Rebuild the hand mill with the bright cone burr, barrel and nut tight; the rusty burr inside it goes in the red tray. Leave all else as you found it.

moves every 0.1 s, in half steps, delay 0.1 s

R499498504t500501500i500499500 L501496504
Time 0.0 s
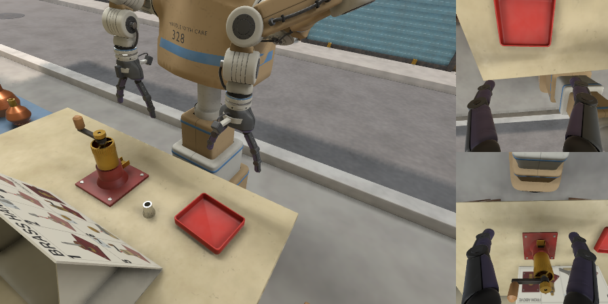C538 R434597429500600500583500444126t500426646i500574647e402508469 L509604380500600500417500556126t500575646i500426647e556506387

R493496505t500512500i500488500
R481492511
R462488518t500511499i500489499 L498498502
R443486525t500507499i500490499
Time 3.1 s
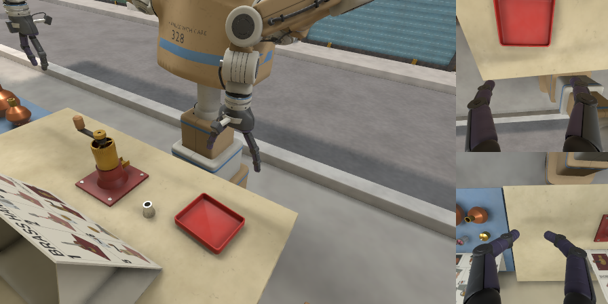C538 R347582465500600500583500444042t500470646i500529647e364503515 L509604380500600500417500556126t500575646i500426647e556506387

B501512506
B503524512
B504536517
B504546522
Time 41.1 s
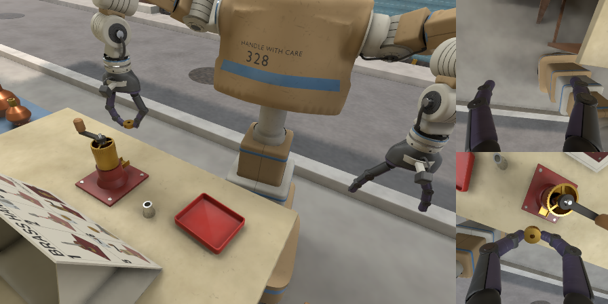C538 R439598403499600500402499519023t500480646i500520646e419507449 L598604349500600500406500534126t500575646i500426647e641506367

R548584534501536498500e488560474
R542582532499536497500e493560474
R527570522498536499500e498548477
R514560513498536499500e497550483
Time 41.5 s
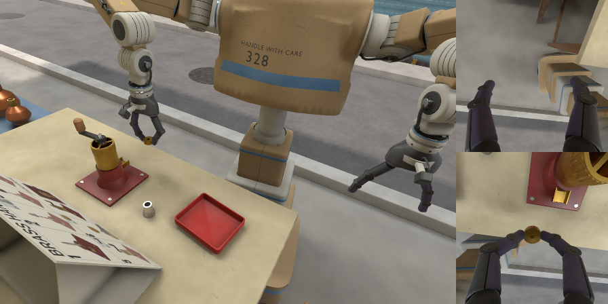C538 R448616409500600500410500544023t500480646i500520646e417517445 L597604349500600500406500534126t500575646i500426647e641506367

R505550504498532499500e497550488
R501546503500528500500e495544491
R502550501500522500500e499540488
R501556503498516499500
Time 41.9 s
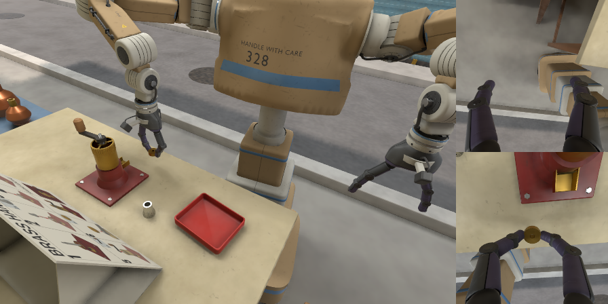C538 R449627410500600501423500564023t500480646i500520646e417527442 L597604349500600500406500534126t500575646i500426647e641506367

R501550503
R501538503e501540498
R502522501e501528498
R499512502e500514500
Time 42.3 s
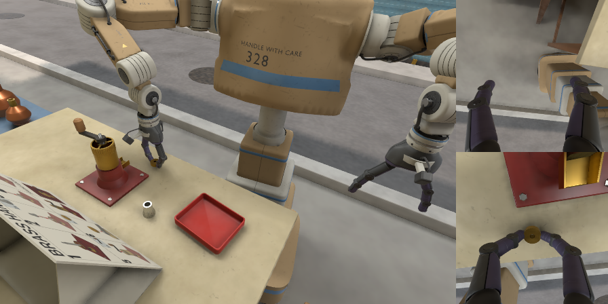C538 R449638410500600500426500567023t500480646i500520646e417536440 L597604349500600500406500534126t500575646i500426647e641506367

Re500506500
hold
hold
hold
Rt500507498i500490497
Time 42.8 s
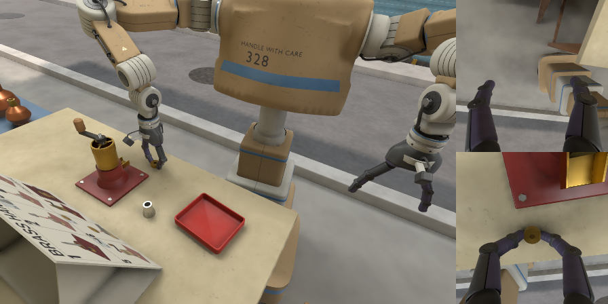C538 R449638410500600500426500567024t500480646i500521646e417537440 L598604349500600500406500534126t500575646i500426647e641506367

Rt500501500i500499500
R501498503t500498500i500502500
R501496503t500496500i500504500
R501488503t500489500i500510500
R501476503t500489500i500510500
R501458503t500493500i500507500
R499442502502504501500
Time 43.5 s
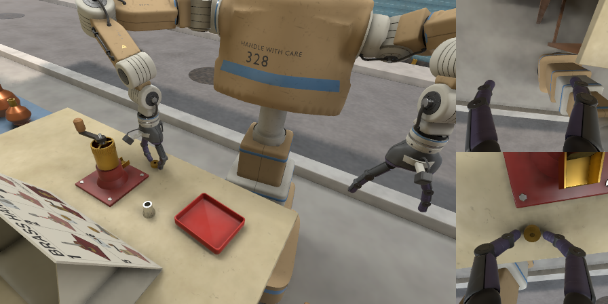C538 R449636410500600499426501567042t500470646i500529647e416536441 L597604349500600500406500534126t500575646i500426647e641506367

R500436500502524501500
R502436501500550500500
R497438501500578500500
R491438500502594501500e499462511
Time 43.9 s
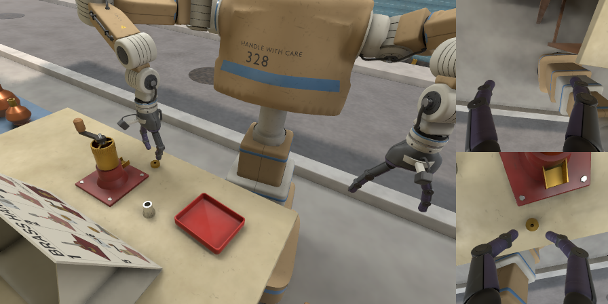C538 R449624410500600499439501579047t500468646i500531646e415530444 L598604349500600500406500534126t500575646i500426647e641506367

R479428498502604501500e500448518
R467418495500606500500e502436528
R458416495500606500500e501442534
R453418492501604498500e505450531
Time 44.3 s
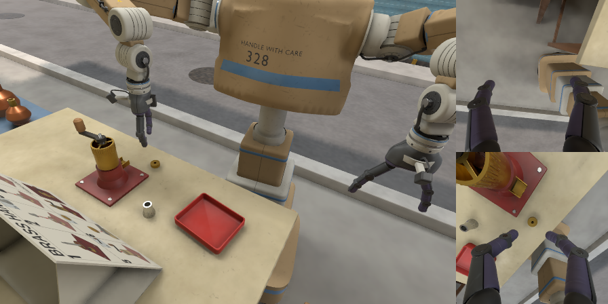C538 R444610409500600499506501600047t500468646i500531646e415519449 L598604349500600500406500534126t500575646i500426647e641506367

R443424490501606498500e508452529
R436430489502604501500e510458520
R433432487502604501500e512464512
R432434489502606501500e514462507
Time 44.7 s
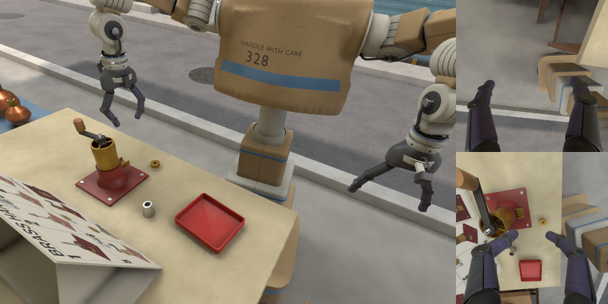C538 R433594407500600499573500569047t500468646i500531646e416510456 L597604349500600500406500534126t500575646i500426647e641506367

R426446488502604501500e514470498
R419462487501600503500e511486487
R416482486501596503500e507502477
R416500486499586502500e505510471
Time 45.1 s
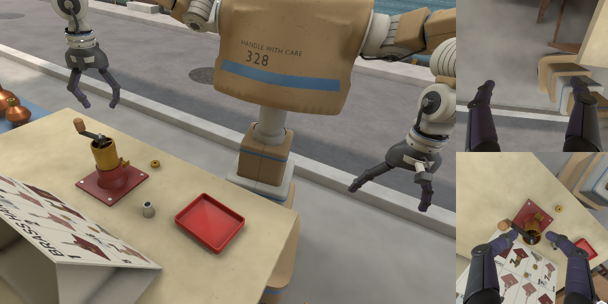C538 R419584405501600500600499509047t500468646i500531646e418504457 L597604349500600500406500534126t500575646i500426647e641506367

R435518491499566502500
R460530496501546503500
R483530498501522503500
R496522500
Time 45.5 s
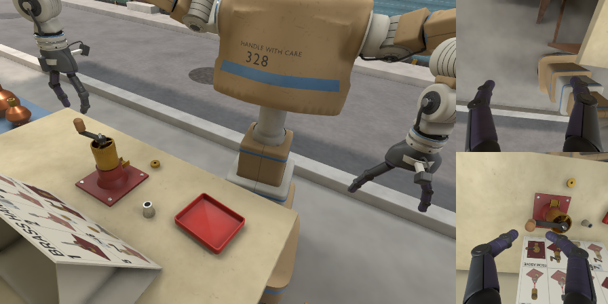C538 R403586402501600500587499451047t500468646i500531646e418507453 L597604349500600500406500534126t500575646i500426647e641506367

R504510502499500502500
R504502502
hold
hold
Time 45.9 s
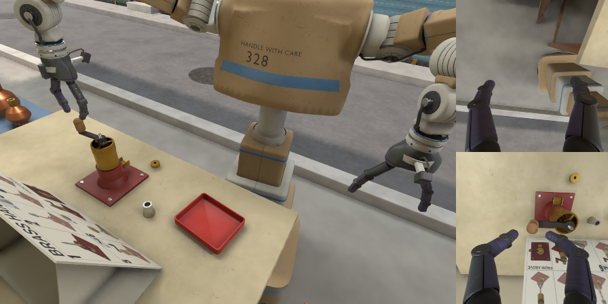C538 R402589402500600500586500449047t500468646i500531646e417509453 L597604349500600500406500534126t500575646i500426647e641506367

hold
R503508504497500496500t500505500i500495500
R503518504496502494500
R503524504495502491500t500505500
R503526504494502490500t500505500i500495500
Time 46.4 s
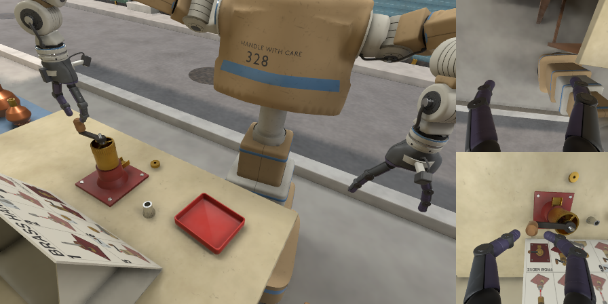C538 R403592402503600499585497448039t500472646i500528646e416511454 L597604349500600500406500534126t500575646i500426647e641506367

R503524504493500492500t500505500i500495500
R503518504495500496500t500505500
R502510501497500496500t500505500i500495500
R502504501t500505500i500495500
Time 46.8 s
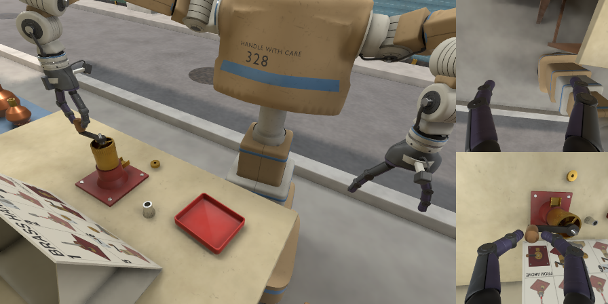C538 R403597402508600495585491448028t500478646i500523646e414514456 L597604349500600500406500534126t500575646i500426647e641506367

Rt500505500
Rt500501500i500495500
Rt500499500i500499500
Rt500508497i500489496
Rt500517493i500478490
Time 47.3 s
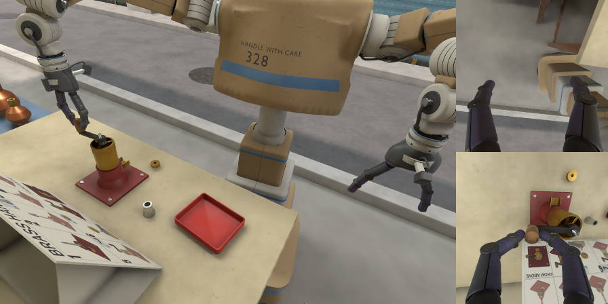C538 R403598402509599495585490448022t500480646i500519647e414515456 L597604349500600500406500534126t500575646i500426647e641506367

Rt500523490i500470485
hold
R504496502
R506492501504500506500t500515494i500478491
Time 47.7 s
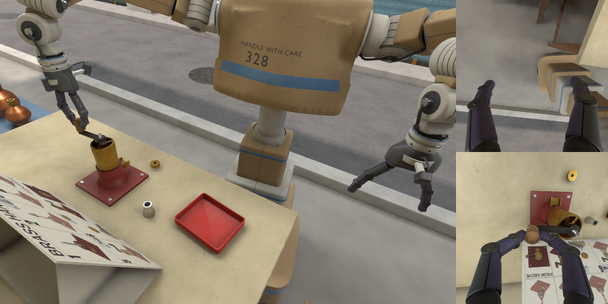C538 R403598402509599495585490448018t500483645i500517646e414515456 L597604349500600500406500534126t500575646i500426647e641506367

R507486499505500512500t500509497i500487496
R507480499507500512500
R507478499506500510500
R506478501504500506500i500486495
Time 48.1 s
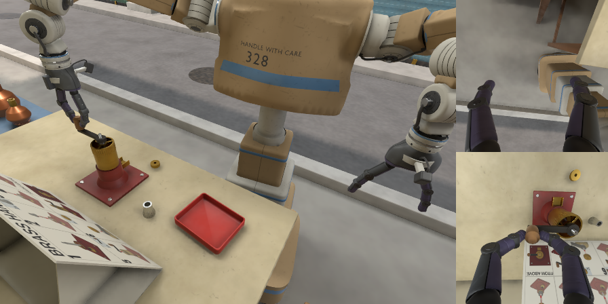C538 R403595402502600499585498448019t500483646i500518646e415513454 L597604349500600500406500534126t500575646i500426647e641506367

R504476502
R501464503t500510496i500484493
R502452505t500512495i500481492
R509448518t500514494i500478490e509470509
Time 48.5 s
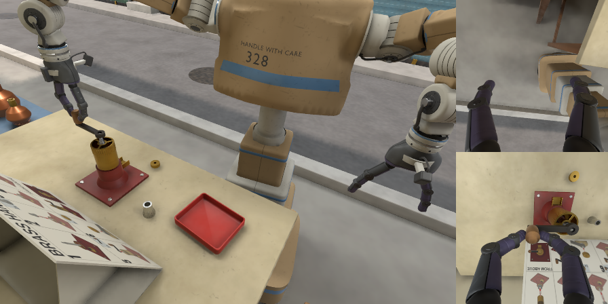C538 R403590402500600499585500448019t500483646i500518646e416510453 L597604349500600500406500534126t500575646i500426647e641506367

R516456535t500517493i500475489e506466529
R527492560t500518492i500472487e489492550
R532536576t500520491i500470485e474526567
R529574572501498498500
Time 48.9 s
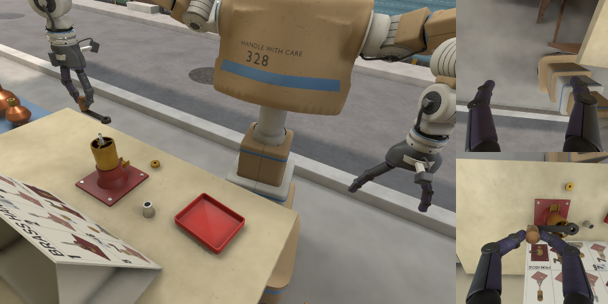C538 R407585410499600499585500448018t500483645i500518646e416506461 L598604349500600500406500534126t500575646i500426647e641506367

R523592558
R519600547
R521602544
R519602543e484568523
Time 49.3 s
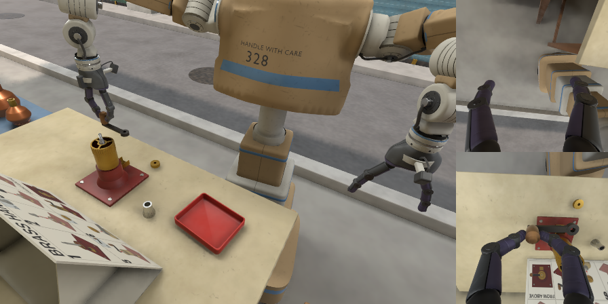C538 R412605422500600500586500448018t500484645i500518646e411517472 L597604349500600500406500534126t500575646i500426647e641506367

R517598539e488570521
R513582528e492558512
R507564517e496542500
R504550506e497530492
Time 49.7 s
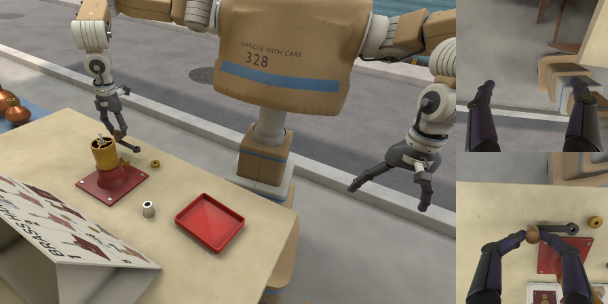C538 R415625428500600500586500448018t500484645i500518646e408531475 L597603349500600500406500534126t500575646i500426647e641506367

R503540504e501524489
R504526502e499516493
R502510501e502510496
R502500501
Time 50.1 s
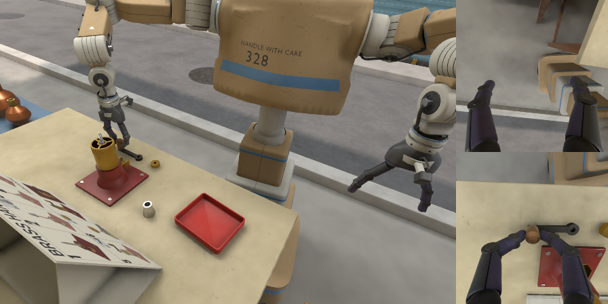C538 R415633429500600500586500448018t500484645i500518646e408536474 L597604349500600500406500534126t500575646i500426647e641506367

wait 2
Rt500510496i500484494
R502498501499498502500t500501500i500499500
R502496501t500498500i500502500
R504494502500500500500t500496500i500504500
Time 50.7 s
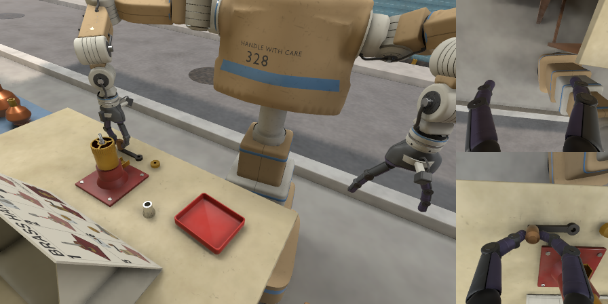C538 R415633429500600500586500449018t500483646i500518646e408536475 L597604349500600500406500534126t500575646i500426647e641506367

R502488501t500489500i500510500
R501478503t500476500i500523500
R501462503t500477500i500522500
R502448501500504500500
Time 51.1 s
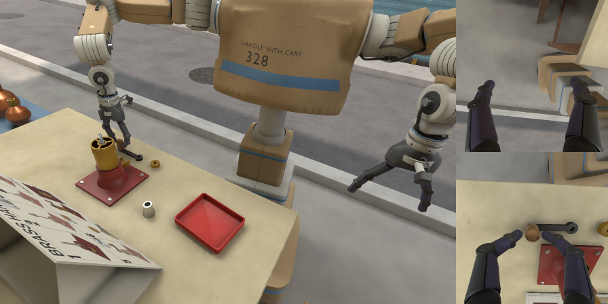C538 R415631429500600500586500449041t500471646i500528647e408536476 L597604349500600500406500534126t500575646i500426647e641506367

R504436495500520500500
R505428489502540501500
R508412475502560501500e502460479
R508398461500574500500e508438461
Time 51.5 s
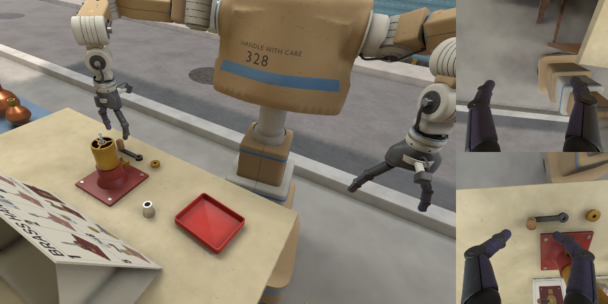C538 R415621428500600499580499441071t500456646i500543646e408533477 L597604349500600500406500534126t500575646i500426647e641506367

R510392447501582498500e514420449
R513398437503584499500e521416434
R515408427503584499500e534410425
R518424418500582500500e544416419
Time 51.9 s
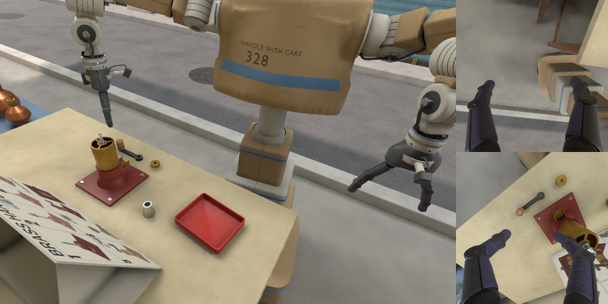C538 R416601419500600499539499408072t500455646i500544646e410519469 L597604349500600500406500534126t500575646i500426647e641506367

R519454407500580500500e545448408
R519484401500582500500e542480400
R515516423498576499500e529508418
R509534449497568501500
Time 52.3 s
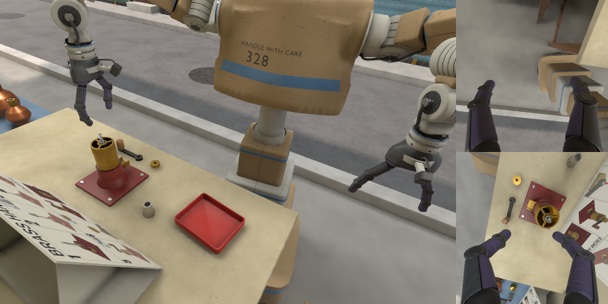C538 R420588398500600501474501404072t500455646i500544646e419507450 L598604349500600500406500534126t500575646i500426647e641506367

R504550478497552501500
R503556495497536501500
R501558503498518499500
R500554504
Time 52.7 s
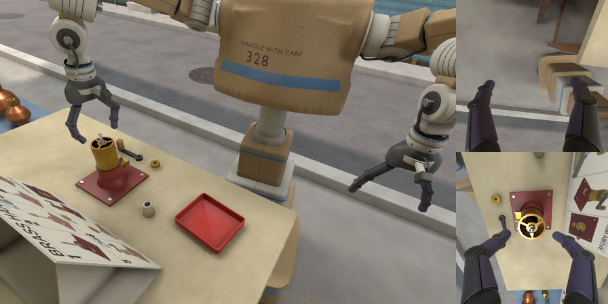C538 R421598391500600500439500421072t500455646i500544646e420512442 L597604349500600500406500534126t500575646i500426647e641506367

R501540503
R501522503499500502500
R501510503
hold
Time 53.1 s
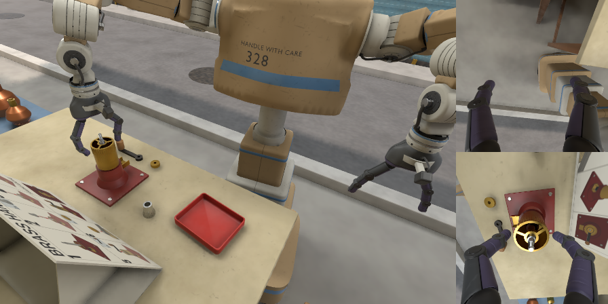C538 R421607391500600500436500423072t500455646i500544646e419518441 L597604349500600500406500534126t500575646i500426647e641506367

hold
hold
Rt500512500i500488500
hold
Rt500508500i500493500
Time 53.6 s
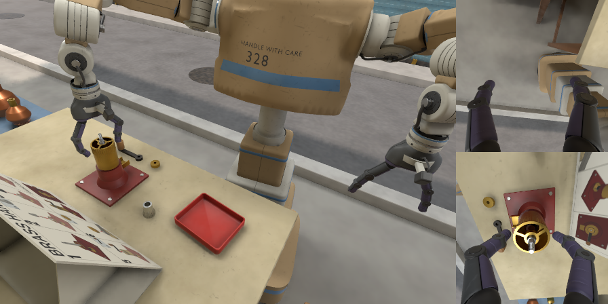C538 R421608391500600500436500423072t500455646i500544646e419518441 L597604349500600500406500534126t500575646i500426647e641506367

R501498503500498500500t500508499i500487498
Rt500523494i500467490
R502498501500494500500t500536486i500450476
R501498503500482500500t500536486
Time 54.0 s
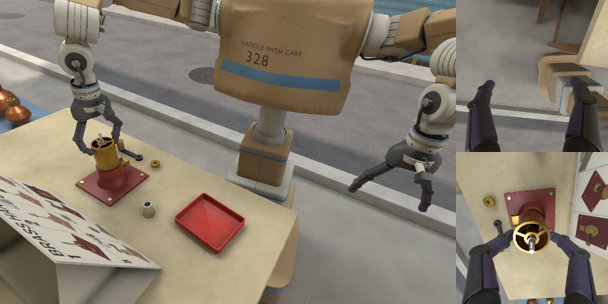C538 R421608391500600500437500422053t500465646i500534646e419518441 L597604349500600500406500534126t500575646i500426647e641506367

R501496503498462499500i500452478
R501496503498430499500t500533489i500455481
R502496501500402500500t500530490i500458483
R502496501500388500500t500529491i500460485
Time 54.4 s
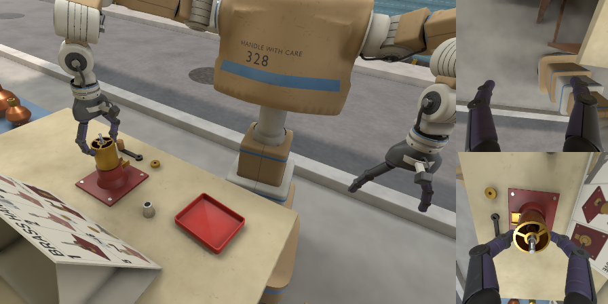C538 R421608391500600500461500408051t500466645i500533646e419518442 L597604349500600500406500534126t500575646i500426647e641506367

R502496501500384500500t500528492i500461486
R501496503499384502500t500527492i500462486e499506497
R501496503499384502500
R501496503500382500500i500463487
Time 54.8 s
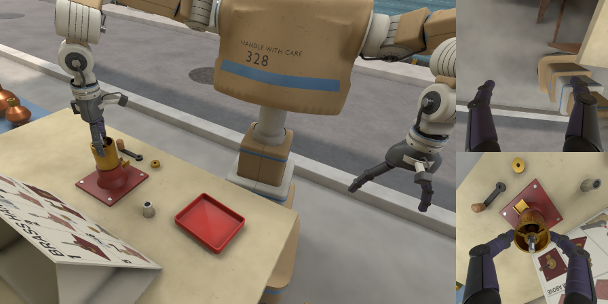C538 R421608391500600500531500405051t500466646i500534646e419516441 L597604349500600500406500534126t500575646i500426647e641506367

R502496501500384500500e503502493
R502496501500384500500
R501496503500386500500e503502495
R501496503499384502500
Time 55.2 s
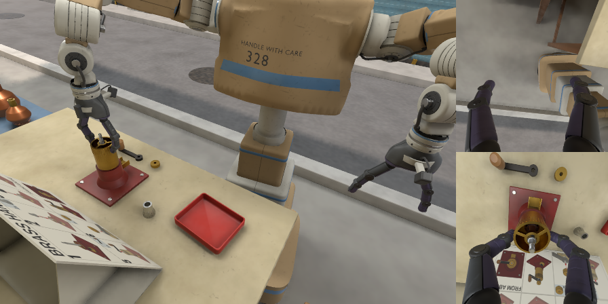C538 R421608391500600500595500469051t500466646i500534646e419517441 L597604349500600500406500534126t500575646i500426647e641506367

R501496503499384502500e503502495
R502496501500386500500t500526493i500463487
R502496501500386500500e504502493
R501496503499384502500
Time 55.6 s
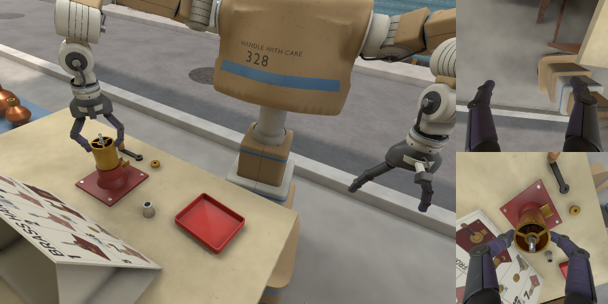C538 R421608391500600500586500550051t500466646i500534646e419516441 L597604349500600500406500534126t500575646i500426647e641506367

R501496503499384502500t500525493
R501496503500384500500e501506494
R499496502500384500500
R499496502500384500500e500508496
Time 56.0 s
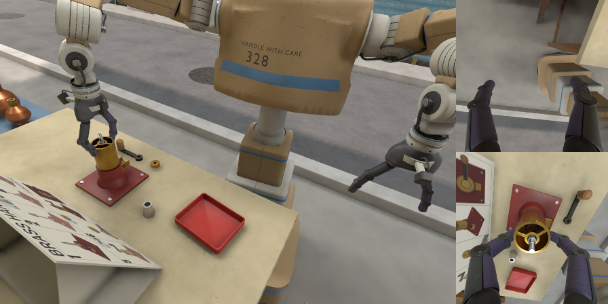C538 R421608391500600500520500598051t500466646i500534646e419516441 L598604349500600500406500534126t500575646i500426647e641506367

R502496501499386502500
R502496501499386502500
R501496503500384500500e503500495
R499496502500384500500
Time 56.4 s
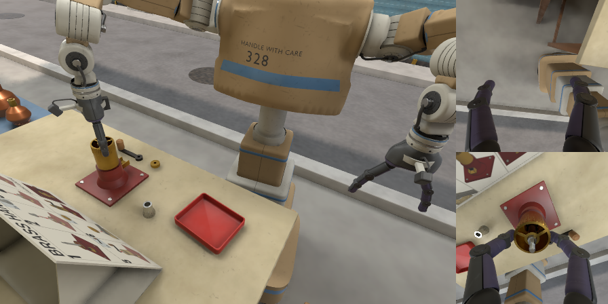C538 R421607391500600500450500587051t500466646i500534646e419516441 L597604349500600500406500534126t500575646i500426647e641506367

R499496502500384500500e502502496
R502496501500384500500i500464488
R502496501500392500500
R500496500500430500500
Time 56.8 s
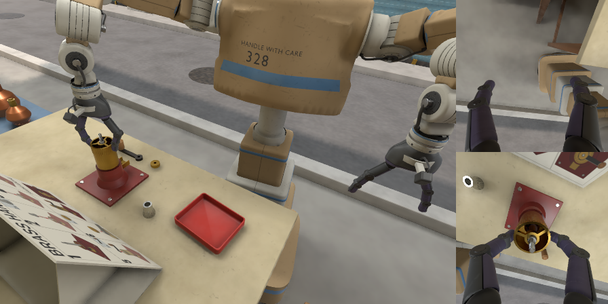C538 R421607391500600500402500521051t500466646i500534646e420516441 L598604349500600500406500534126t500575646i500426647e641506367

hold
hold
hold
Rt500513498i500481496
R501496503498502499500t500501500i500499500
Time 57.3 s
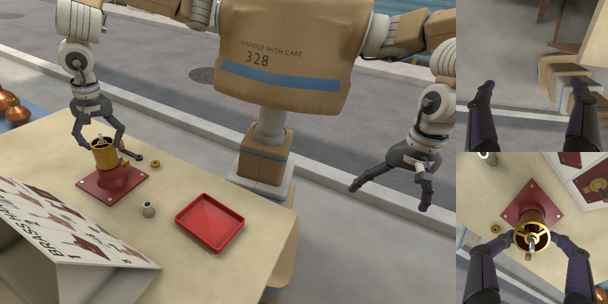C538 R421607391500600500402500480052t500466646i500534646e420515441 L597604349500600500406500534126t500575646i500426647e641506367

R501496503498510499500t500498500i500502500
R502498501500524500500t500496500i500504500
R502498501500562500500t500496500i500504500
R501498503500600500500
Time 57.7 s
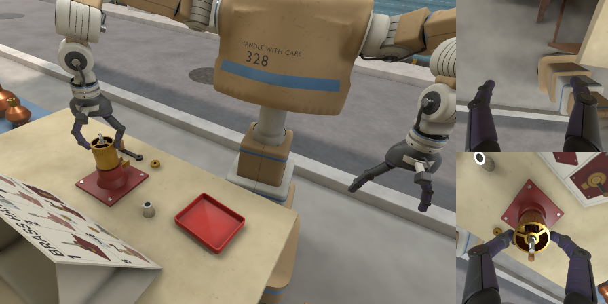C538 R421607391500600500401500487057t500462646i500536647e420515441 L597604349500600500406500534126t500575646i500426647e641506367

R500498504500618500500t500499500
R501498503500622500500
R501498503500624500500
R503496504500620500500
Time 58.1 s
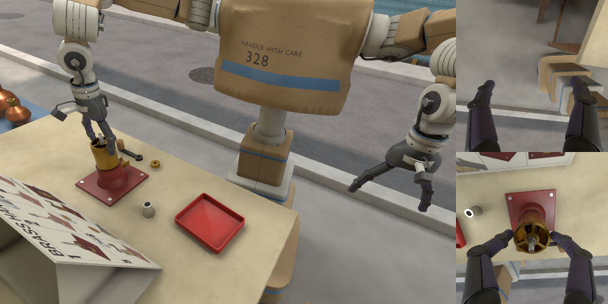C538 R421607391500600500427500569062t500460646i500539647e418519442 L597604349500600500406500534126t500575646i500426647e641506367

R501498503500624500500e503502495
R501498503500620500500
R502496501500622500500e504502493
R501496503500620500500e504500493
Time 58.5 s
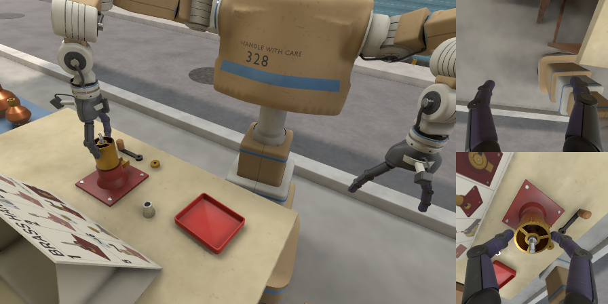C538 R421607391500600500508500600062t500460646i500539647e418520442 L597604349500600500406500534126t500575646i500426647e641506367

R503498504500620500500e504500493
R503498504500622500500e503500495
R501498503500620500500e503500495
R502496501500620500500
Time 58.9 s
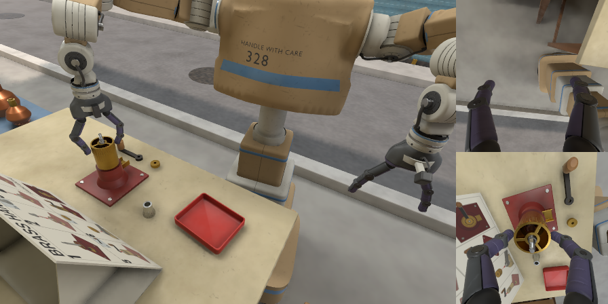C538 R421607391500600500582500557062t500460646i500539647e418520442 L597604349500600500406500534126t500575646i500426647e641506367

R501498503500620500500e505496494
R501498503500622500500
R502496501498620499500e503500495
R502496501498622499500
